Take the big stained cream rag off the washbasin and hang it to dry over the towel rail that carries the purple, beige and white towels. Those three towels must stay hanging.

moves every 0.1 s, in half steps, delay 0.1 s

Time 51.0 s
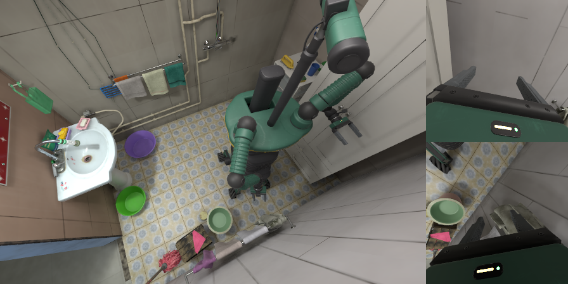C562 R591848307524588460594468487071e529727316 L723739381543510410410504457110e696655441

hold
hold
hold
hold
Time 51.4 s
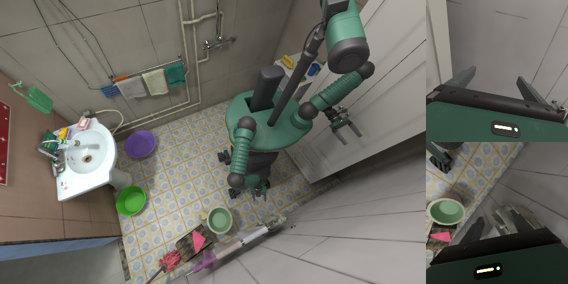C562 R591848307524588460594468487071e529727316 L723739381543510410410504457110e696655441

hold
hold
hold
hold
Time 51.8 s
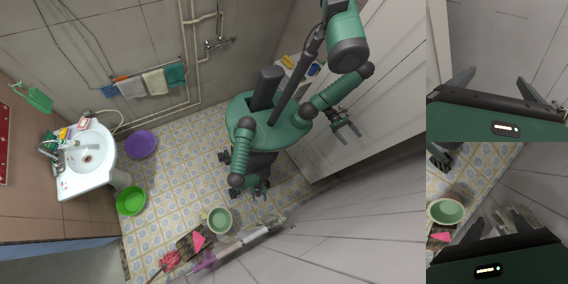C562 R591848307524588460594468487071e529727316 L723739381543510410410504457110e696655441

hold
hold
hold
hold
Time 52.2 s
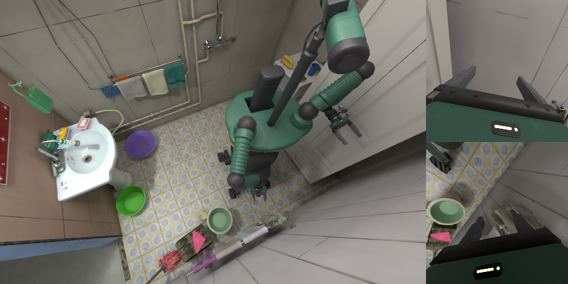C562 R591848307524588460594468487071e529727316 L723739381543510410410504457110e696655441

hold
hold
hold
